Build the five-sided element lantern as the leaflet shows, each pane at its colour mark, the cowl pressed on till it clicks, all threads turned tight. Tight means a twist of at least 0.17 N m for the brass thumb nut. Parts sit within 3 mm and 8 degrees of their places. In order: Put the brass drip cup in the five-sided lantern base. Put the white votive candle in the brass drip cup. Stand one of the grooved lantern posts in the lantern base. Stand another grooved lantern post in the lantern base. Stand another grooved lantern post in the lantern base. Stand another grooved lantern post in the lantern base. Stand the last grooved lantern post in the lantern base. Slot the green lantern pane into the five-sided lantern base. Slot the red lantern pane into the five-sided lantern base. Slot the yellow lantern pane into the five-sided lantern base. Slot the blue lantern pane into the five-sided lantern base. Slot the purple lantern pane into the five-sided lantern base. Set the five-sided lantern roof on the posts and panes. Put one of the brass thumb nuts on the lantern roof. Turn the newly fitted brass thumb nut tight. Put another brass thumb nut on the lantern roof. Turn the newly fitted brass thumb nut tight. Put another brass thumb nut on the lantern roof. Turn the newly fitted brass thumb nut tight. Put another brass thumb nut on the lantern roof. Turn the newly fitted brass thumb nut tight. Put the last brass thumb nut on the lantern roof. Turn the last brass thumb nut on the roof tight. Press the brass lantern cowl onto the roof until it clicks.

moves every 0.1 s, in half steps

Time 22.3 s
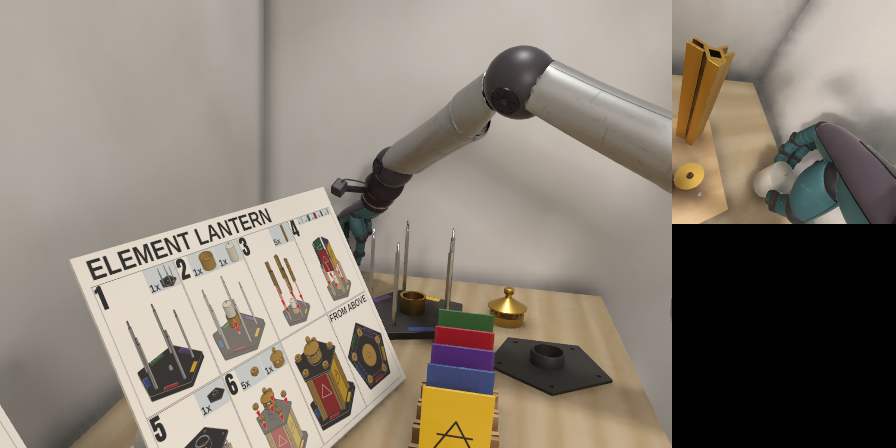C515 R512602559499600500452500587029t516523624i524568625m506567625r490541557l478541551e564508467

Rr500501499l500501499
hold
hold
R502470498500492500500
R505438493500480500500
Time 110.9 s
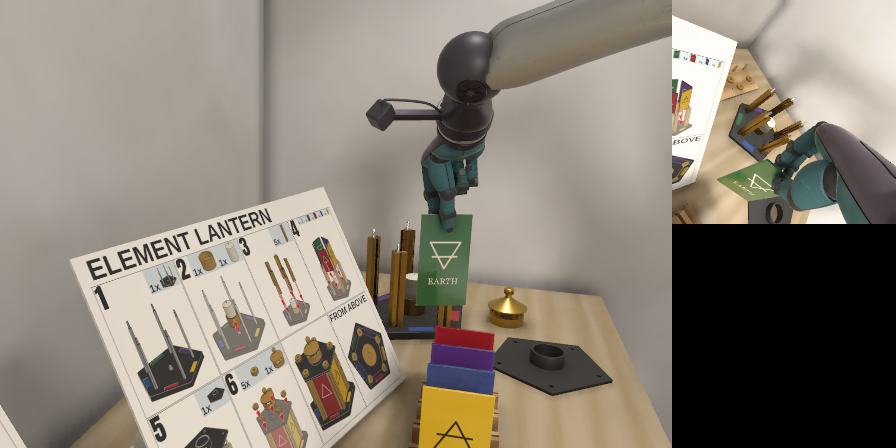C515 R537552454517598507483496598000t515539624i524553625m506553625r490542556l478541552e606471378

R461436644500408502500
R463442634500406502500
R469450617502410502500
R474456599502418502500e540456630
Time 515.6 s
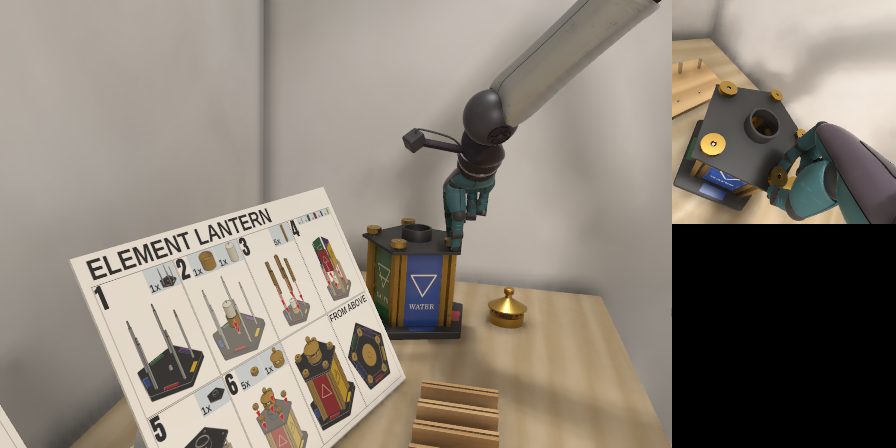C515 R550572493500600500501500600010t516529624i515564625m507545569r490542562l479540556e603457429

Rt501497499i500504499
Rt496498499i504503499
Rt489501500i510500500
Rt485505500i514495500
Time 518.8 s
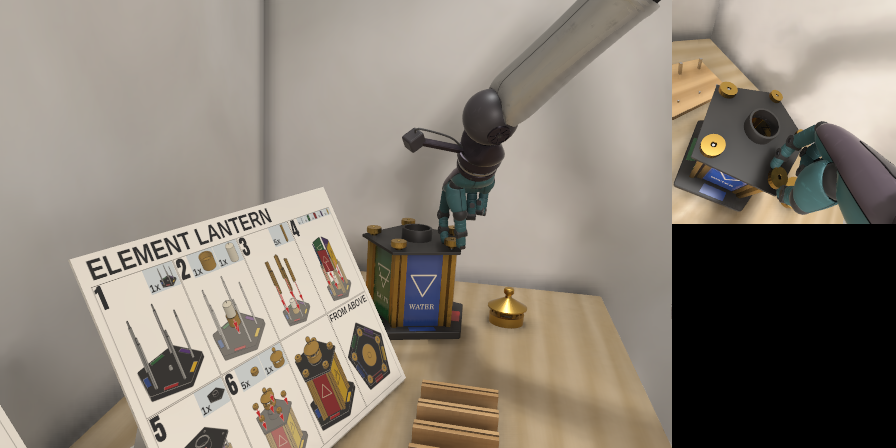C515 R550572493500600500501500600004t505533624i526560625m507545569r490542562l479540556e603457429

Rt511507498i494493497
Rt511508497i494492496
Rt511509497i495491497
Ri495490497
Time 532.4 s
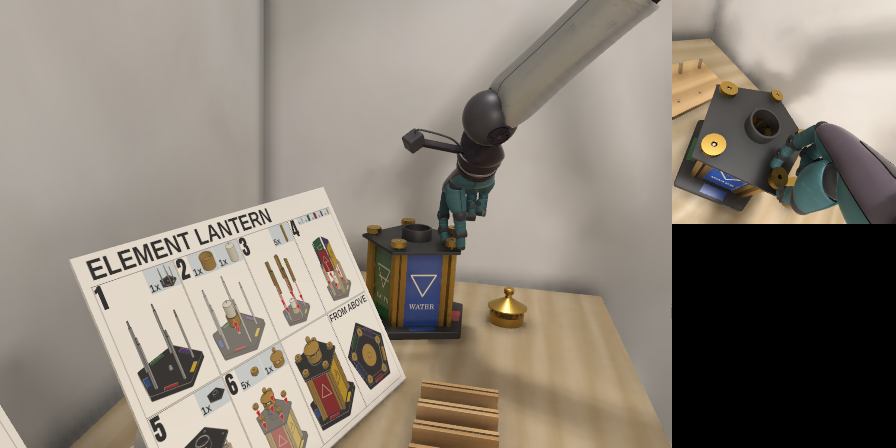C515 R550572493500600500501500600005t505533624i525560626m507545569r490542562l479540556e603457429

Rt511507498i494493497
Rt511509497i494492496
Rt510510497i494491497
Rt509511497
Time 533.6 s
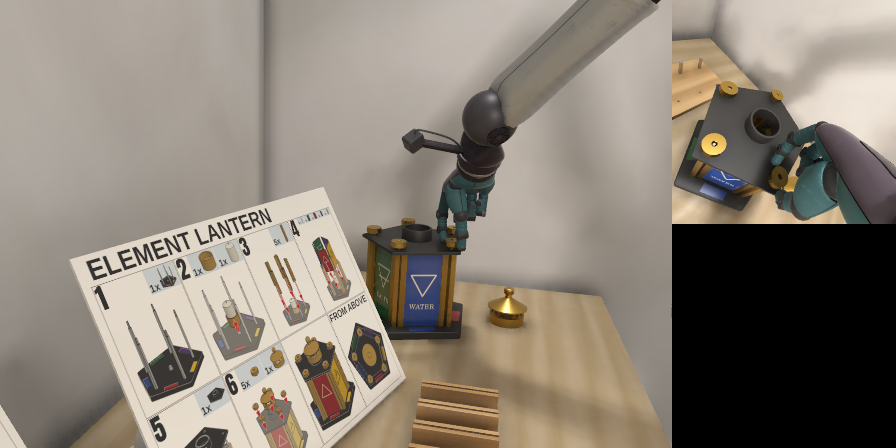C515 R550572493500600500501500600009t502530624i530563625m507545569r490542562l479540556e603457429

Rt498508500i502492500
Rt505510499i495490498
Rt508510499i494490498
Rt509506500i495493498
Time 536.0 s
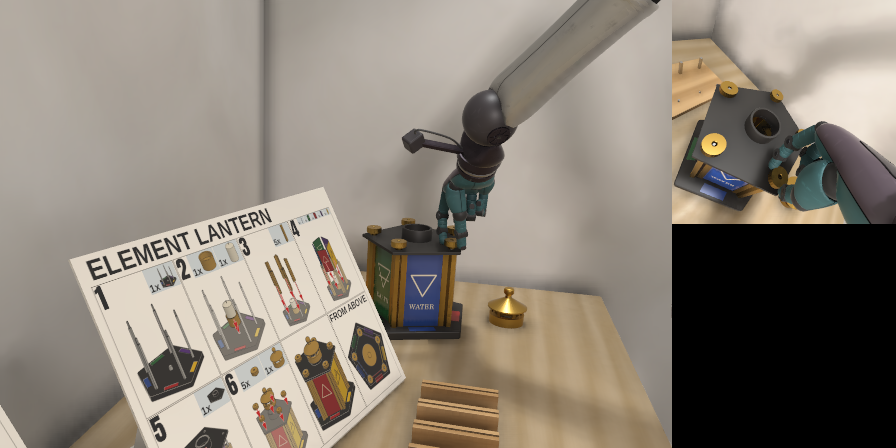C515 R550572493500600500501500600002t503535625i528558626m507545569r490542562l479540556e603457429

Ri495493497
Rt509506498i494493497
Rt510507497i494493496
Rt511508497i494493496
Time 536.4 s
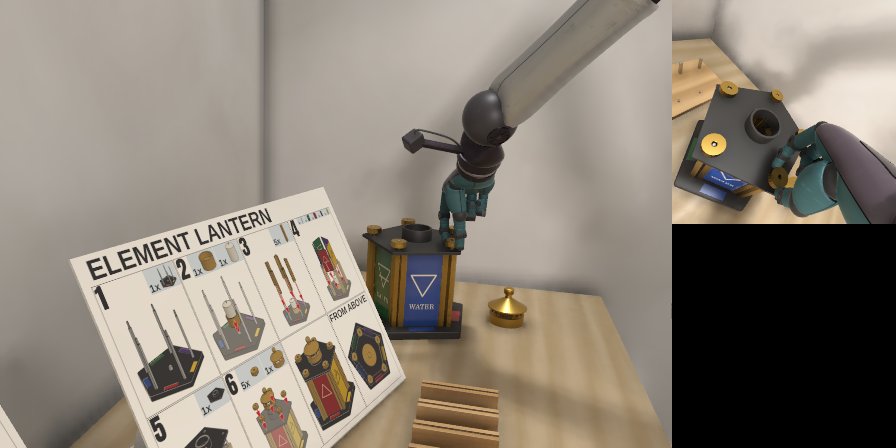C515 R550572493500600500501500600007t508531624i524561625m507545569r490542562l479540556e603457429

Rt511509497i494492496
Rt510510497i494491497
Rt508511497
Rt504501500i497500500
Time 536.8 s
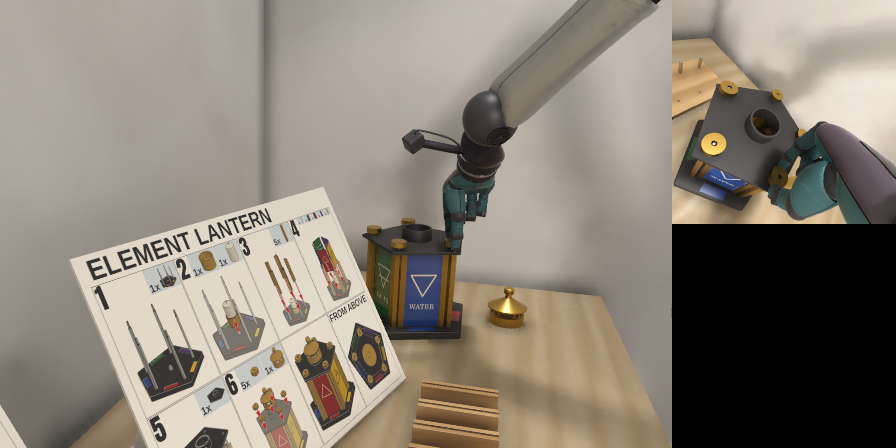C515 R550572493500600500501500600010t516529625i516564625m507545569r490542562l479540556e603457429

Rt502498500i499502500
Rt501497500i499504500
Rt499498499i502503499
R502500500t492500499i507501499
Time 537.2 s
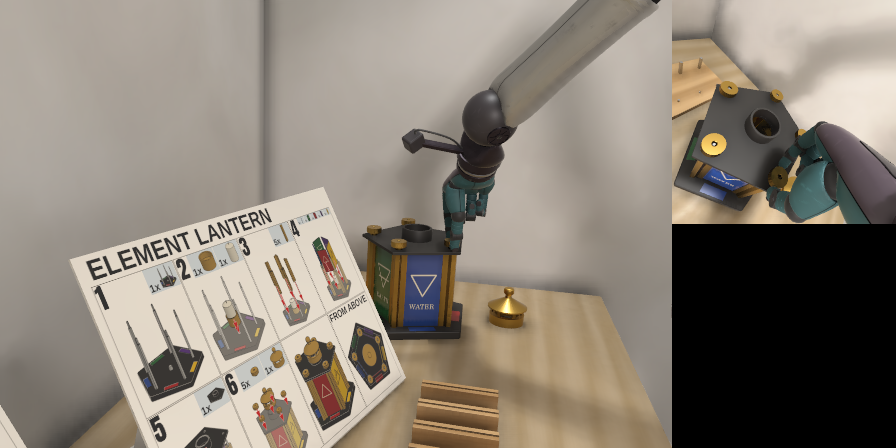C515 R550572493500600500501500600014t516526624i515567625m507545569r490542562l479540556e603457429

Rt487503500i513497500
Rt486506500i514493501
Rt492508500i508492500
Rt499509500i500492499
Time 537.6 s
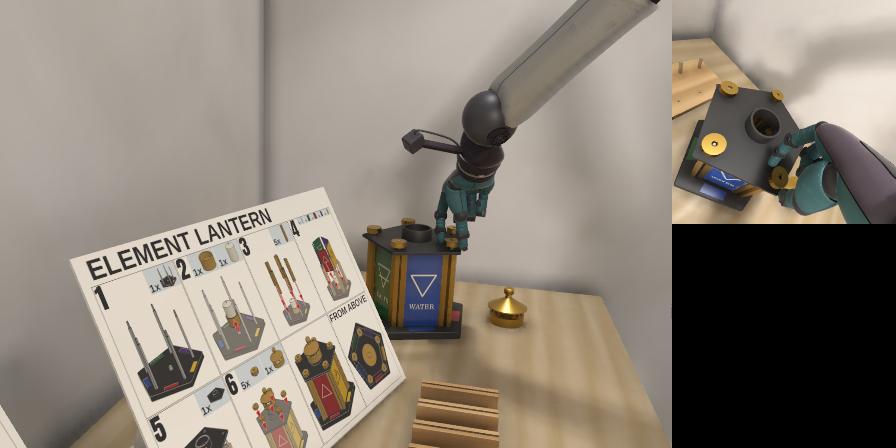C515 R550572493500600500501500600004t501533624i531560625m507545569r490542562l479540556e603457429

Rt506510499i495490498
Rt508510498i494490497
Rt509506499i495493498
Rt509505499i495493497
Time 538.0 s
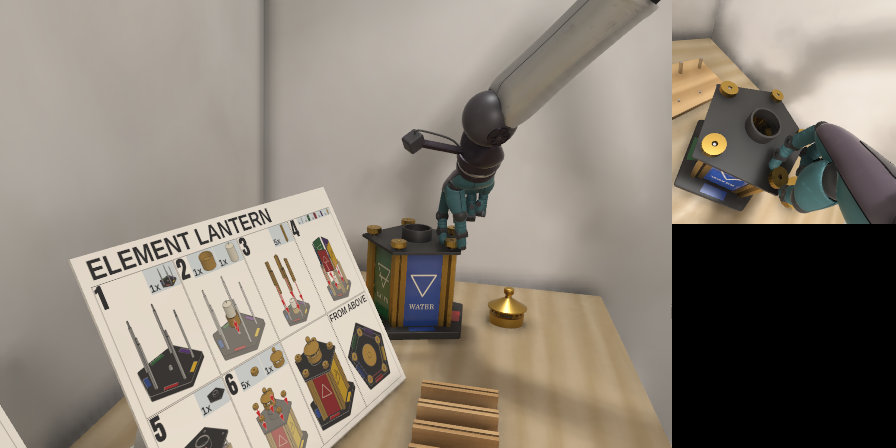C515 R550572493500600500501500600001t503535624i528558625m507545569r490542562l479540556e603457429

Rt510505499i495494497
Rt510506498i494493497
Rt511507498i493493497
Rt511508498i493492497
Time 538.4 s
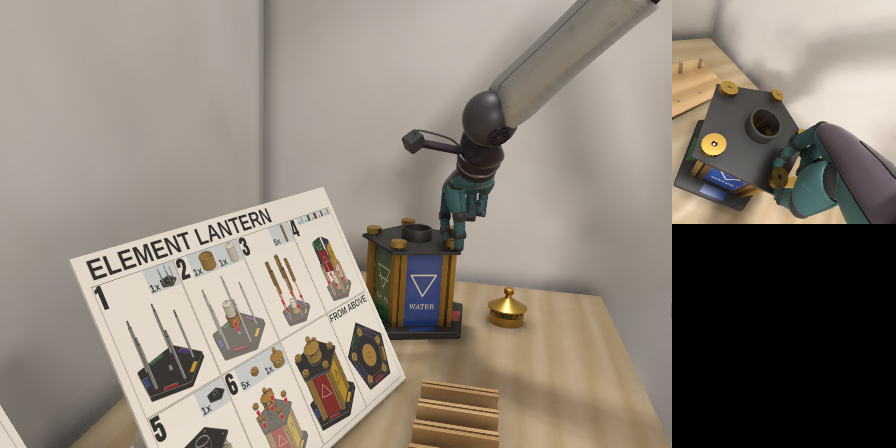C515 R550572493500600500501500600008t509530624i522562625m507545569r490542562l479540556e603457429

Rt510509497i494491497
Rt509511497
hold
Rt503500499i499501499
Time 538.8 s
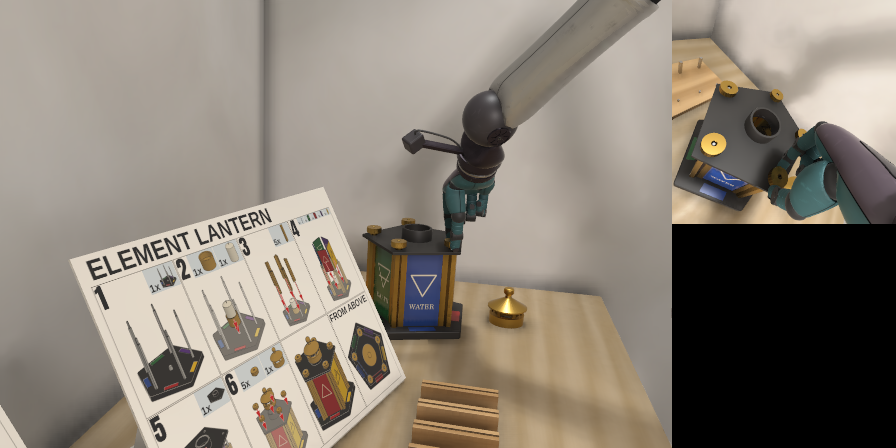C515 R550572493500600500501500600010t516529625i516563625m507545569r490542562l479540556e603457429

Rt502497499i499504499
Rt501497499
Rt495498500i505502500
Rt488502500i511499500
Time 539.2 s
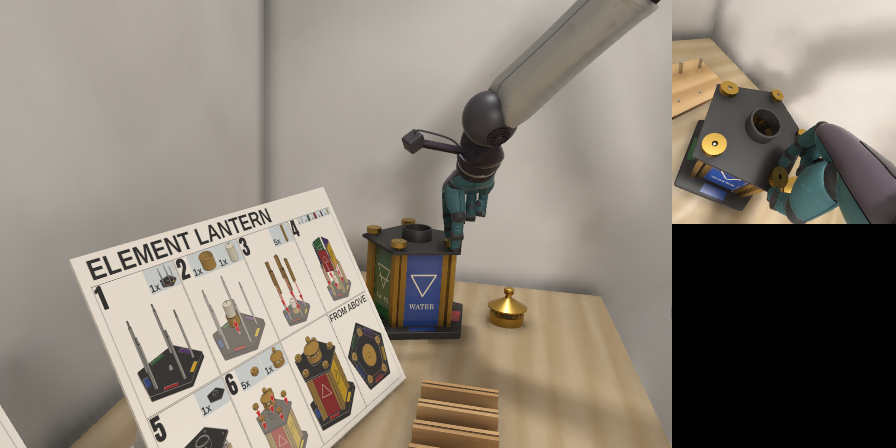C515 R550572493500600500501500600015t513526624i519567625m507545569r490542562l479540556e603457429

Rt485506500i514495500
Rt489508500i510493500
Rt497508500i504492500
Rt504509500i497491499
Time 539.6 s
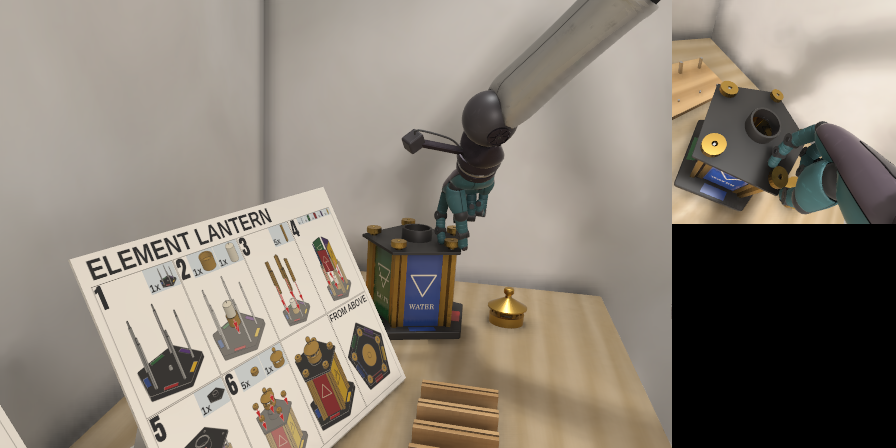C515 R550572493500600500501500600002t501534624i531559625m507545569r490542562l479540556e603457429

Rt508510499i494490498
Rt509507500
Rt509506499i495493497
Rt510506499i495493497
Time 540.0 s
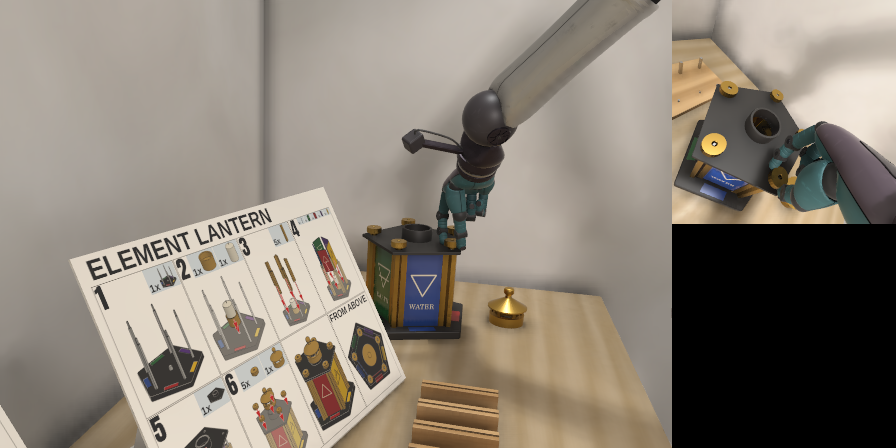C515 R550572493500600500501500600003t504534625i528559625m507545569r490542562l479540556e603457429

Rt510506498i494493497
Rt510507498i493493497
Rt511508497i493493496
Rt511509497i494492496
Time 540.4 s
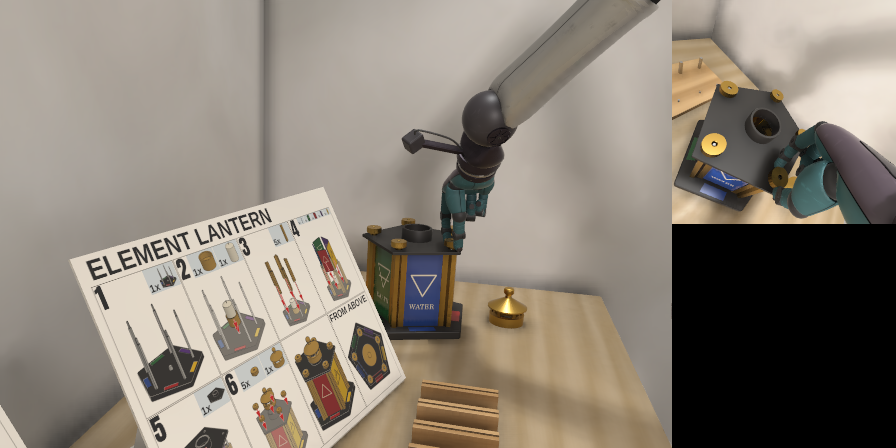C515 R550572493500600500501500600008t510530625i520563625m507545569r490542562l479540556e603457429

Rt510510497i496491497
Ri498490497
Rt503501499i498500500
Rt502498499i498503500
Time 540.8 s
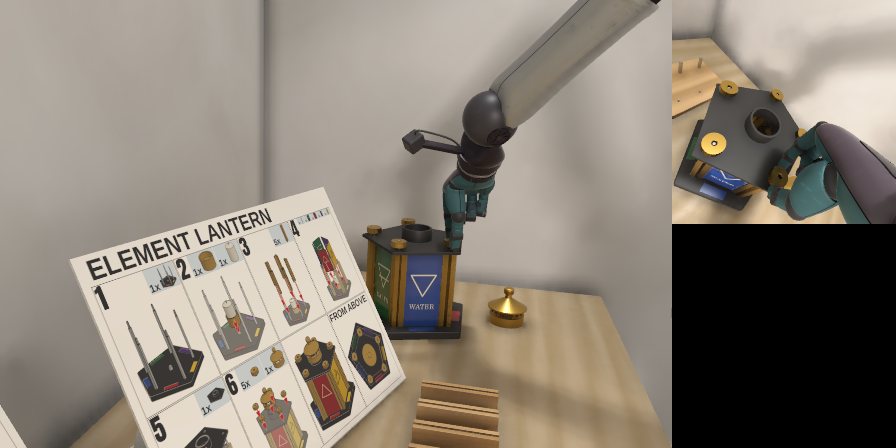C515 R550572493500600500501500600010t516529625i516564625m507545569r490542562l479540556e603457429

Rt502497500i499504500
Rt498498500i503503500
Rt491500500i509500500
Rt485504500i513496500
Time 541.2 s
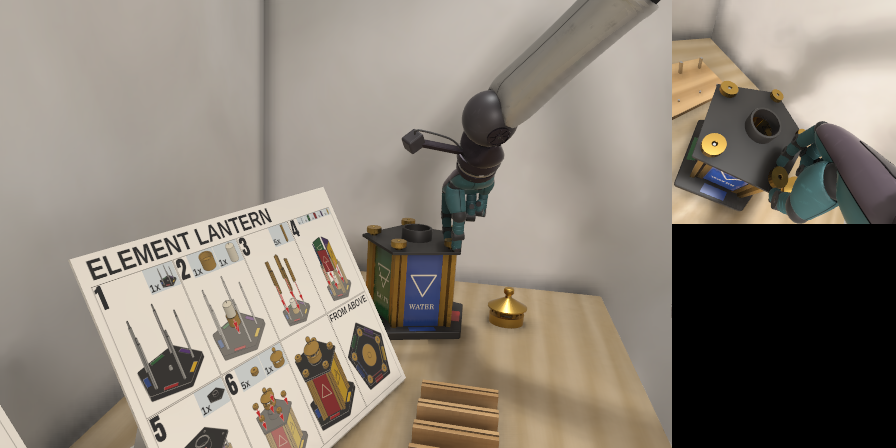C515 R550572493500600500501500600014t511526624i522567625m507545569r490542562l479540556e603457429

Rt486507500i512493500
Rt493508499i506492499
Rt502509499i500491498
Rt507510499i495490498
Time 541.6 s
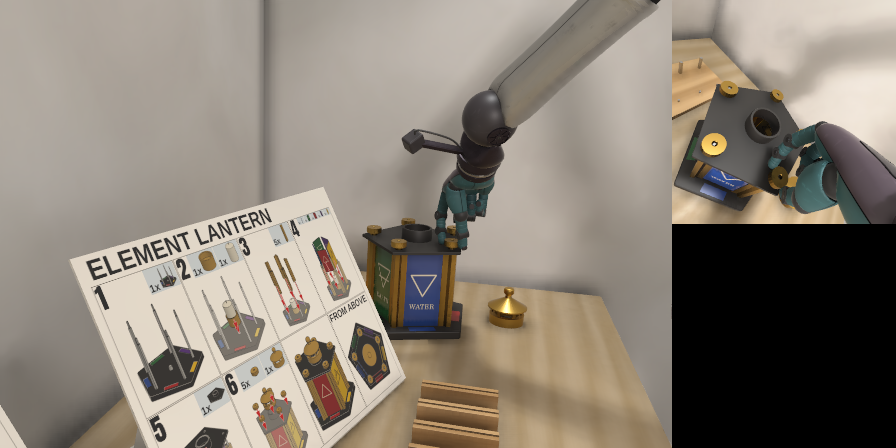C515 R550572493500600500501500600001t502535624i530558624m507545569r490542562l479540556e603457429

Rt508509499i494491498
Rt509506500i495493498
Ri495493497
Rt510506499i494493497
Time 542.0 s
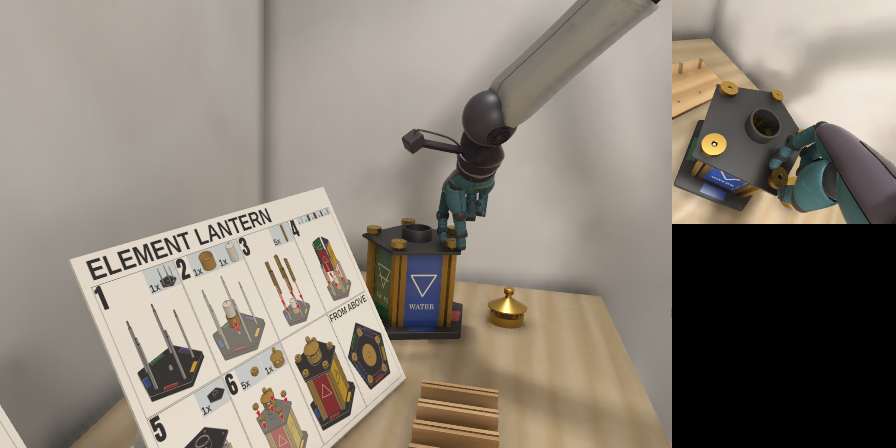C515 R550572493500600500501500600003t504534625i527559625m507545569r490542562l479540556e603457429

Rt511506498i494493497
Rt511507497i493493496
Rt511508497i494492496
Rt510510497i494491497
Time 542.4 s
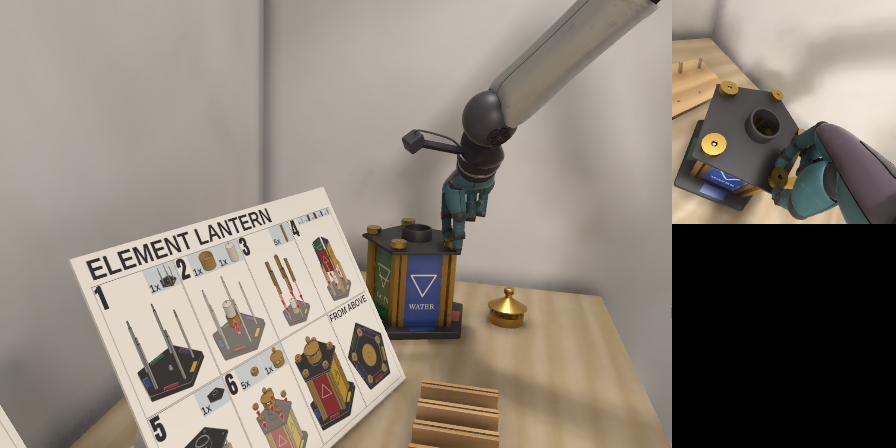C515 R550572493500600500501500600009t511530624i519563625m507545569r490542562l479540556e603457429

Rt509511497
hold
Rt503499499i499501499
Rt502496499i499504499
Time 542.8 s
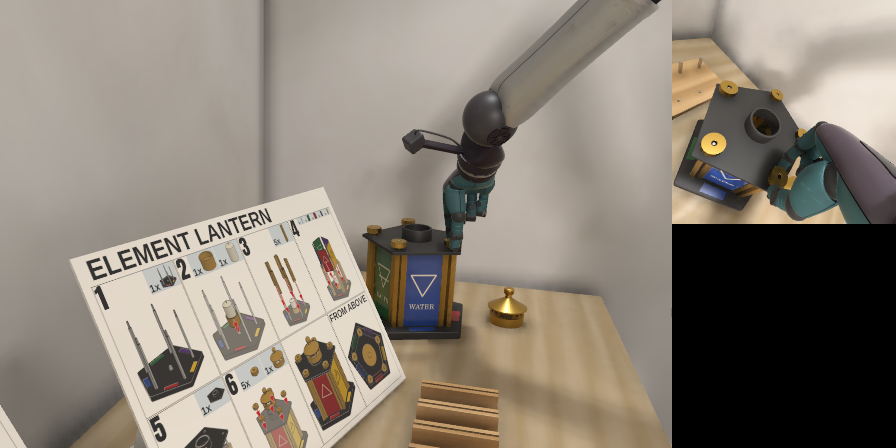C515 R550572493500600500501500600011t516529624i515564625m507545569r490542562l479540556e603457429

Rt500497500i501504500
Rt493499500i506502500
Rt487503500i512498500
Rt485507500i514494500
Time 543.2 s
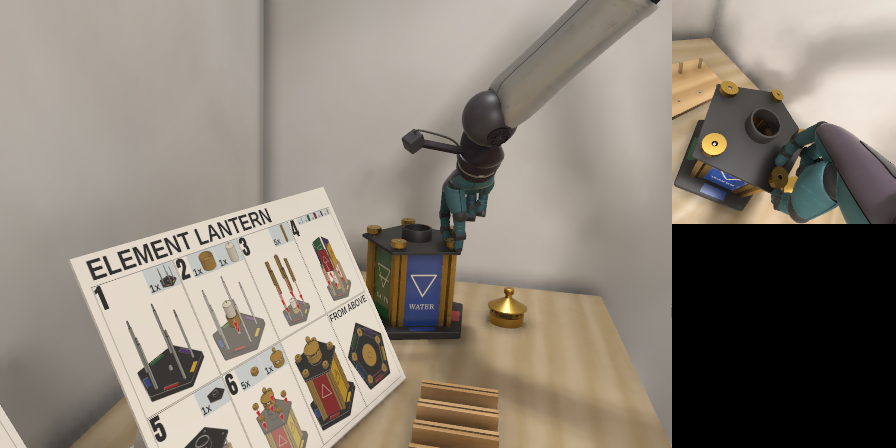C515 R550572493500600500501500600013t507528624i525566625m507545569r490542562l479540556e603457429

Rt490508500i509492500
Rt498508499i502492499
Rt506509499i496490498
Rt508510499i494490498
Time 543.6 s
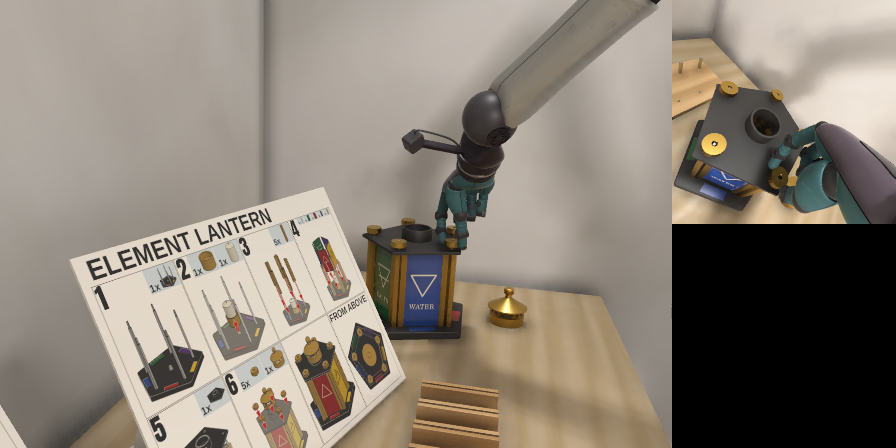C515 R550572493500600500501500600001t502536624i530558625m507545569r490542562l479540556e603457429

Rt509506500i495493498
Ri495493497
Rt510505499i495493497
Rt510506498i494493497
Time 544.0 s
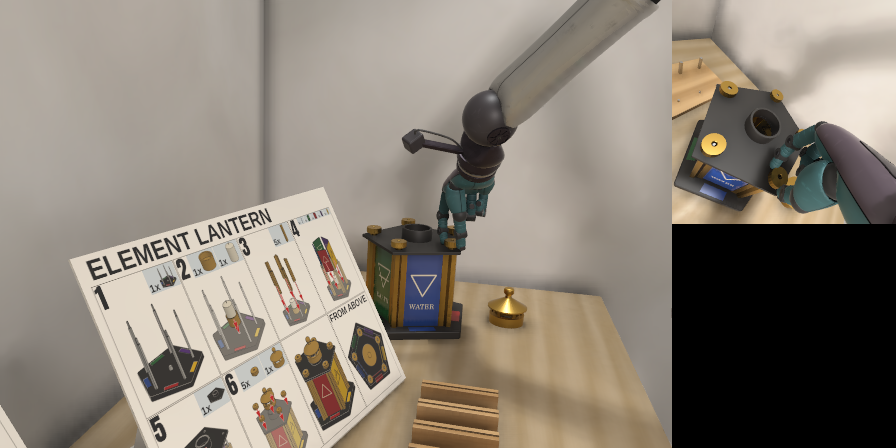C515 R550572493500600500501500600003t505533624i527559625m507545569r490542562l479540556e603457429

Rt511506498i493493497
Rt511508497i493493496
Rt511509497i494492497
Rt510510497i496491497
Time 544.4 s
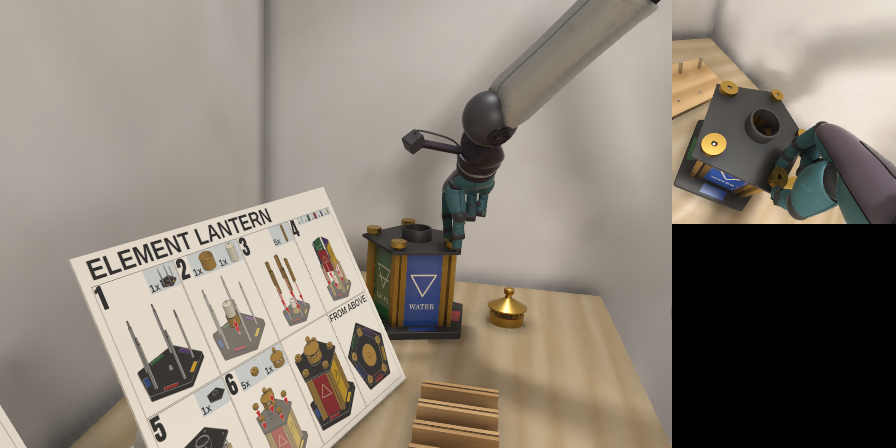C515 R550572493500600500501500600009t513529624i518563625m507545569r490542562l479540556e603457429

Rt508511497i498490497
Rt503500500i498500500
Rt502497500i499503500
Rt501497499i499504499
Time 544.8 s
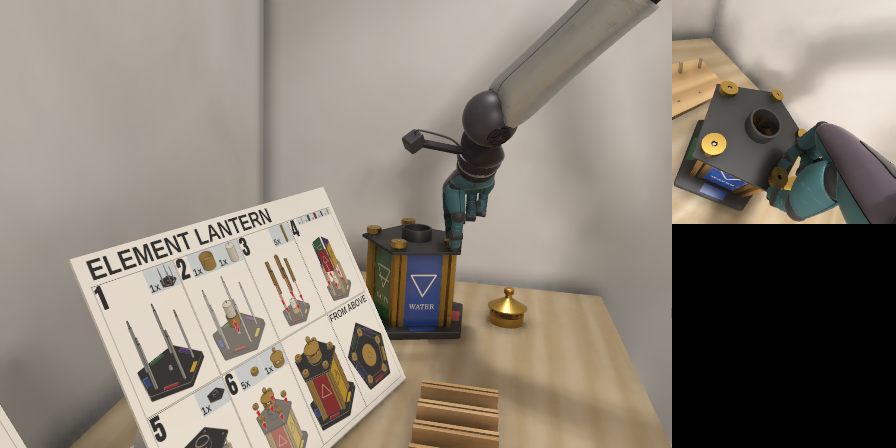C515 R550572493500600500501500600013t517527625i515566625m507545569r490542562l479540556e603457429

R502500500t497498499i504503499
Rt490501500i510500500
Rt485505500i514495500
Rt487507500i512493500
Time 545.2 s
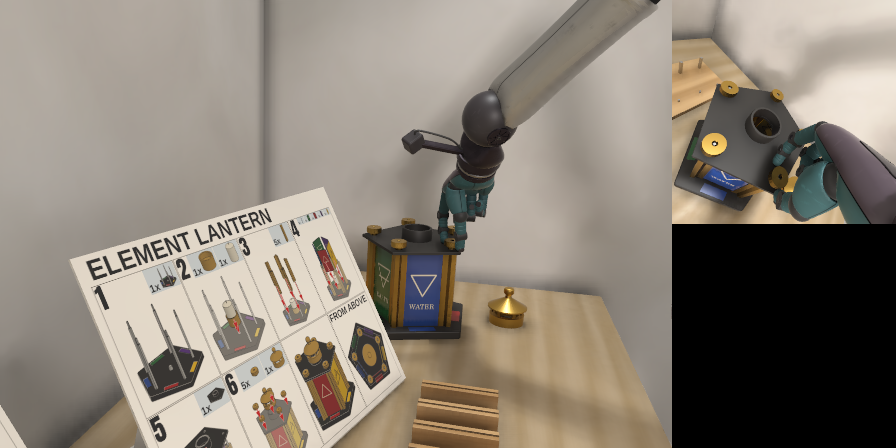C515 R550572493500600500501500600011t504529624i528564625m507545569r490542562l479540556e603457429

Rt495508500i505492500
Rt503509499i498491499
Rt508510499i494490498
Rt509507500i494492498
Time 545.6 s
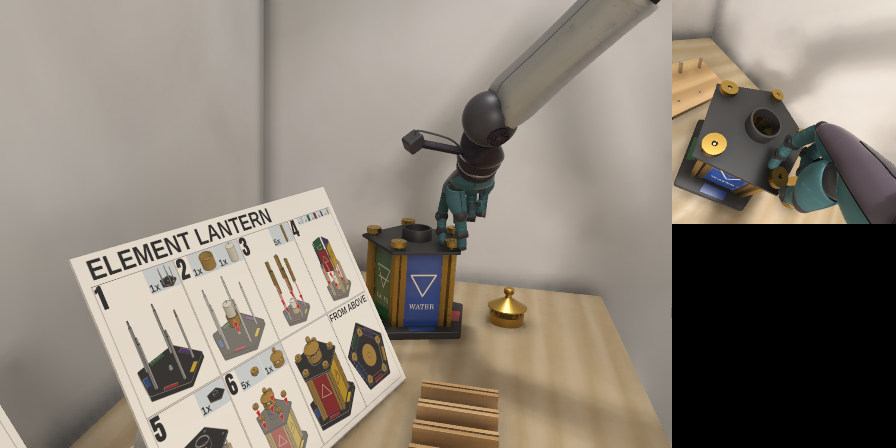C515 R550572493500600500501500600001t502535624i530558625m507545569r490542562l479540556e603457429

Ri495493498
Rt509506499i495493497
Rt509506498i494493497
Rt510507498i493493497
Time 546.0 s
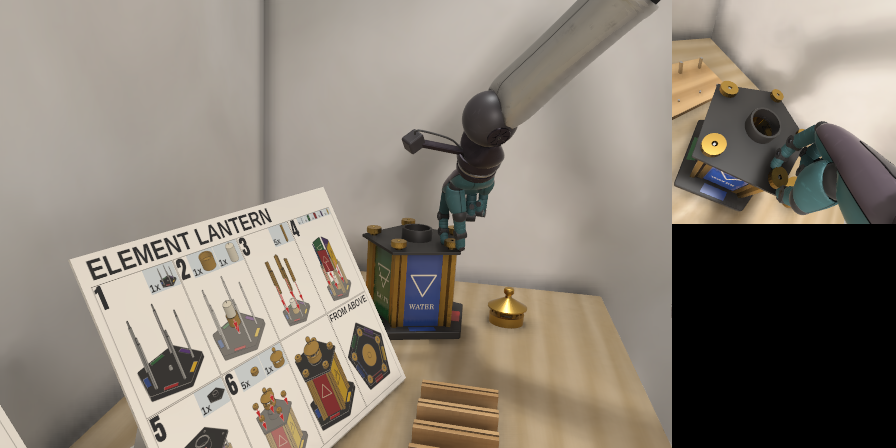C515 R550572493500600500501500600005t506532624i525561626m507545569r490542562l479540556e603457429

Rt511508497i494493496
Rt511509497i495492496
Rt510510497i495491497
Rt508511497
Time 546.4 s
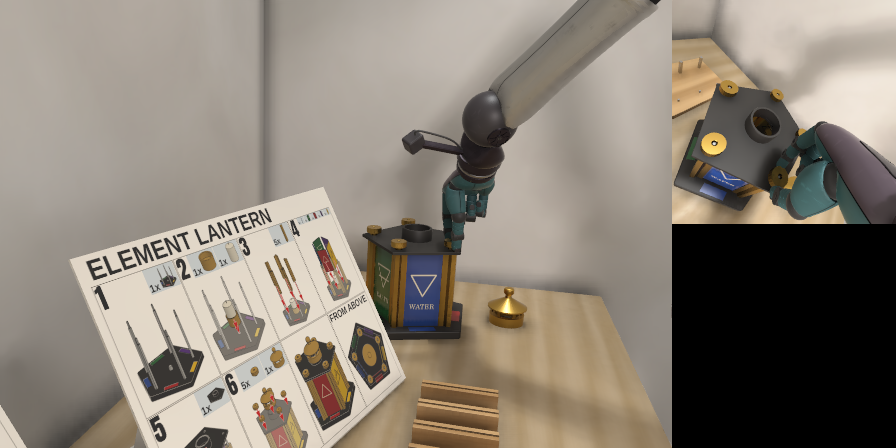C515 R550572493500600500501500600010t514529625i517563625m507545569r490542562l479540556e603457429

Rt504501499i497500500
Rt503498499i499502499
Rt502497499i499504499
Rt499498500i502503500
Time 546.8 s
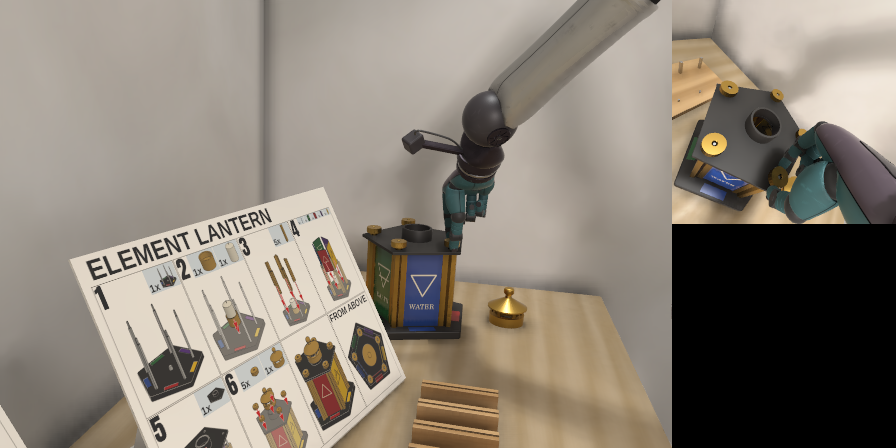C515 R550572493500600500501500600014t517527624i515567625m507545569r490542562l479540556e603457429

Rt492499500i507501500
Rt486503500i512496500
Rt485507500i513493500
Rt492508500i508493500
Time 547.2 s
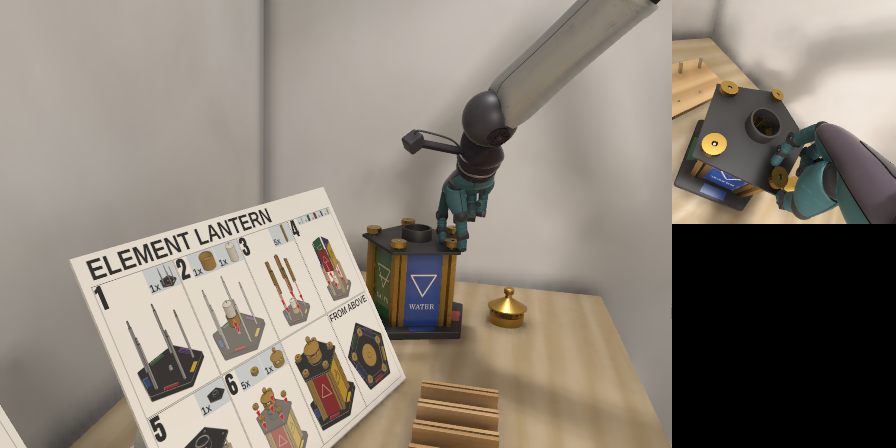C515 R550572493500600500501500600008t501530624i530562625m507545569r490542562l479540556e603457429

Rt500509500i501492499
Rt506510499i495490498
Rt508510499i494490498
Rt509506499i495493498
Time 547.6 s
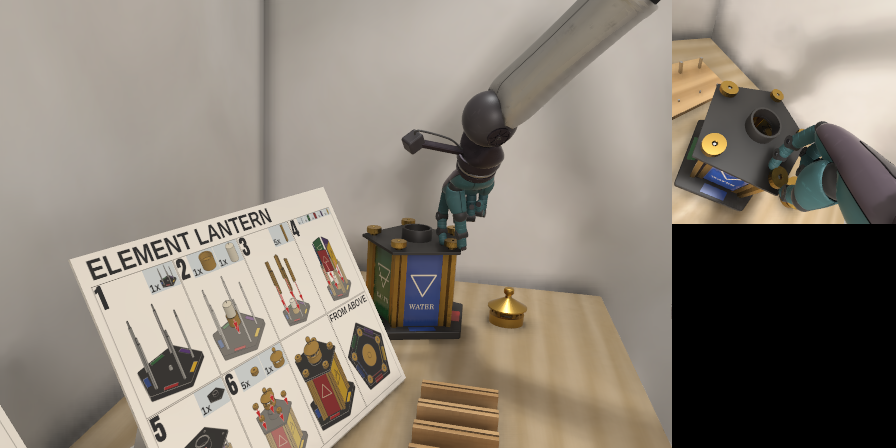C515 R550572493500600500501500600001t502536624i529558625m507545569r490542562l479540556e603457429

Ri495493497
Rt510506499i495493497
Rt510506498i494493497
Rt511507498i493493497
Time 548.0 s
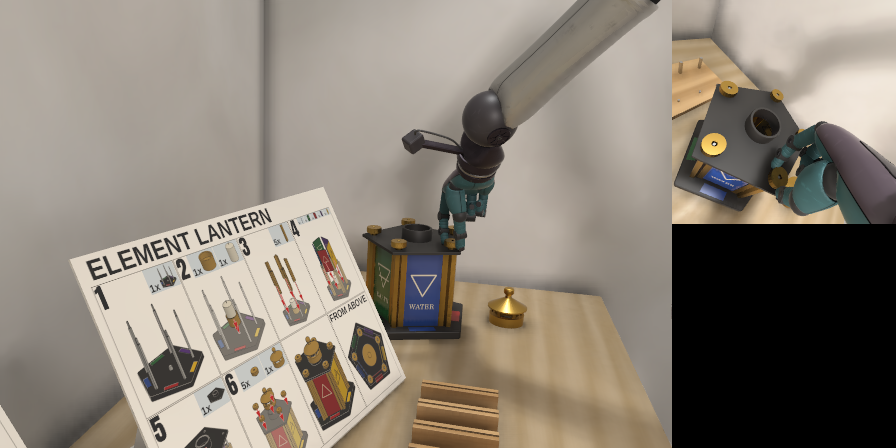C515 R550572493500600500501500600006t507532624i525561626m507545569r490542562l479540556e603457429

Rt511508497i493492496
Rt510509497i494491496
Rt509511497
Ri498490497
